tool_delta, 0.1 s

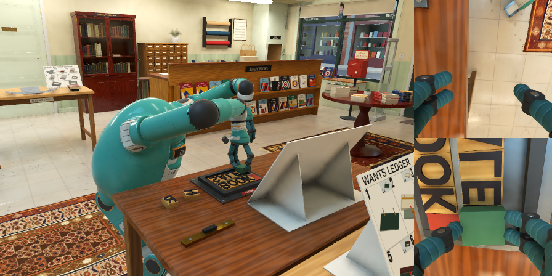R 150 474 1138, 12 98 -14, -57 19 80, 45, tips 0 -31 145, 12 31 146, -12 31 146. L 179 433 1377, 0 100 -1, -58 1 82, 70, tips 0 44 146, 12 -43 146, -12 -43 146. Base. Camera 529, 1 30 95, 100 -2 0

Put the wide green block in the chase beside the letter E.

R501501505500500500485t500516495i500488497m500488497 L500500500500500500501t500500500i500500500m500499500 B500500500
